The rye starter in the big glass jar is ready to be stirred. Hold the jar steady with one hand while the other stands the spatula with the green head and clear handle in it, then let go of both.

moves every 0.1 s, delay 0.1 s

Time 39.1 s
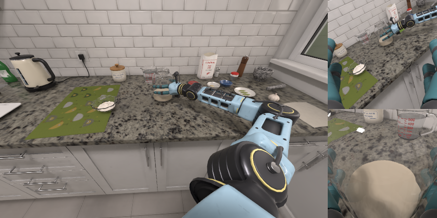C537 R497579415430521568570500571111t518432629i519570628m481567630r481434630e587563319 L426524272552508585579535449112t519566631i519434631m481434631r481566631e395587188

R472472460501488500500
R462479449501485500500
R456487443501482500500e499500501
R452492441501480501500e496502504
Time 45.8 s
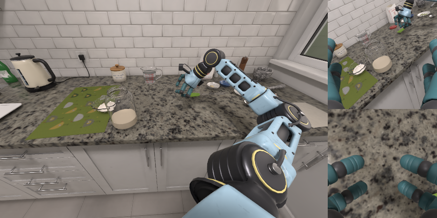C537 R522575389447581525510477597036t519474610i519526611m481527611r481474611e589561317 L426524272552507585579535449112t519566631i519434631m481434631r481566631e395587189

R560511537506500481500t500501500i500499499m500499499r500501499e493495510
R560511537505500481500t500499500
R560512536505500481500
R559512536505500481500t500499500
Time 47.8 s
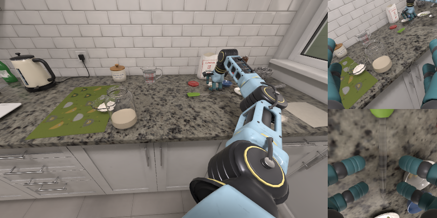C537 R574589424496594535490465593034t519475610i519525609m481525610r481475610e577554330 L426524272552507585579535449112t519566631i519434631m481434631r481566631e395587189

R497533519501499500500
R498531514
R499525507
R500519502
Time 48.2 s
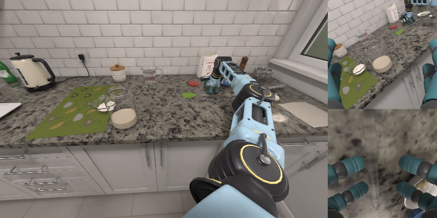C537 R573599430496593535490464593034t519475610i519525609m481525610r481475610e572554333 L426524272552507585579535449112t519566631i519434631m481434631r481566631e395587189

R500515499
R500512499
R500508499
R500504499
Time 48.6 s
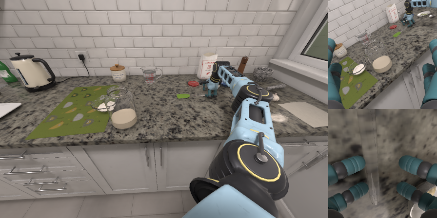C537 R573603430496593536490464593033t519475609i519525609m481525610r481475609e572555334 L426524272552507585579535449112t519566631i519434631m481434631r481566631e395587189

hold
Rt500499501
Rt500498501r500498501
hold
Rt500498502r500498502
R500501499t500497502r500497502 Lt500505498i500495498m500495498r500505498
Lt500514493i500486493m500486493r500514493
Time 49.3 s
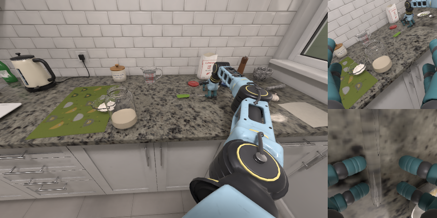C537 R573603430496593536489464593032t519476609i519525609m481525610r481476609e572555334 L426524272552507585579535449112t519566631i519434631m481434631r481566631e395587189

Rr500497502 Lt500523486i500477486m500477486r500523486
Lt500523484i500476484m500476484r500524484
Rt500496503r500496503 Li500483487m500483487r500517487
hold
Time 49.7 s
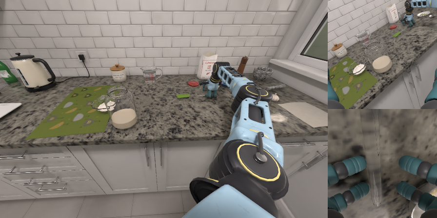C537 R573603430496593536489464593033t519476609i519525609m481525610r481476609e572555334 L426524272552507585579535449112t519590617i519411618m481411618r481589618e395587189

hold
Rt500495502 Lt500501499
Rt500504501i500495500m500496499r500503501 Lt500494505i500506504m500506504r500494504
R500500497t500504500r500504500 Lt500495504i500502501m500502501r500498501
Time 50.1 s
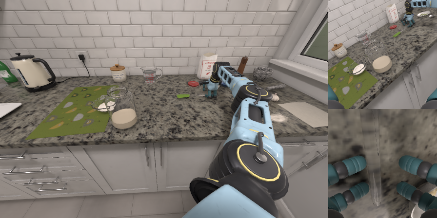C537 R573603430496593535489464593032t519476609i519524609m481525610r481476609e572555334 L426524272552507585579535449112t519593614i519407614m481407614r481593614e395587189

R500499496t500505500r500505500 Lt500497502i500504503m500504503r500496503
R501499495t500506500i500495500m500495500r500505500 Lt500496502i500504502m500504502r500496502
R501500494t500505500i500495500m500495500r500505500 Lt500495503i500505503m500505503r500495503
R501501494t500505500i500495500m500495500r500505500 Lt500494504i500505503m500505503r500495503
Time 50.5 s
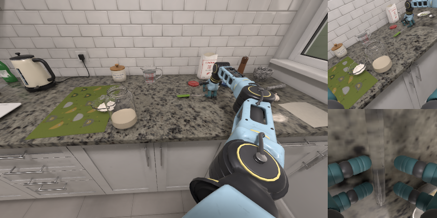C537 R573603429496593536490464593019t519483610i519518609m481519609r481482609e574555332 L426524272552507585579535449112t519586619i519412618m481412618r481588618e395587189

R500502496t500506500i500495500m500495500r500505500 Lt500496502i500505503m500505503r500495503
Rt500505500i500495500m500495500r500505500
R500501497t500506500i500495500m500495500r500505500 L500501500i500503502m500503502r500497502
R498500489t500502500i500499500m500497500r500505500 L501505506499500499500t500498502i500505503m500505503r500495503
